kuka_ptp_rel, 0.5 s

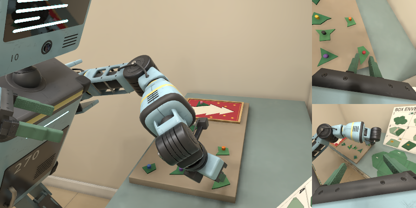R joints 108 54 -13 143 -80 89 43, 352 -169 297, 58 64 -50, 73 -68 -3, 110. L joints 138 -7 -116 60 -95 100 126, 629 68 67, 29 61 -74, 91 -42 1, 28. Torso joints 349. Base. Camera 727 -542 522, -35 85 -38, 93 36 -5

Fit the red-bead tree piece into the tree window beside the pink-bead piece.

R: PTP_REL {A1 -0.04, A2 0.04, A3 0.07, A4 0.01, A5 0.04, A6 -0.01, A7 -0.02}
L: PTP_REL {A1 -1.26, A2 2.37, A3 -1.21, A4 1.20, A5 -1.41, A6 -2.04, A7 -0.14}
